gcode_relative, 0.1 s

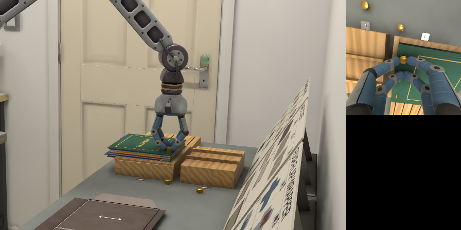R 519 -549 909, 0 0 -100, -20 98 0, 13, tips 18 -14 146, 18 15 146, -18 6 146, -18 -6 146. Camera -889 -939 1304, 94 26 -21, 27 -96 4

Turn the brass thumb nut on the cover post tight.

G91 G1 X0.0 Y-0.4 Z-0.3 A0.0 B0.0 C-1.0 S0.0
M100 (thumb) 0.0 4.3 -2.9
M100 (index) 0.0 -5.3 -4.9
M100 (middle) 0.0 -4.9 -5.2
M100 (ring) 0.0 4.9 -5.2
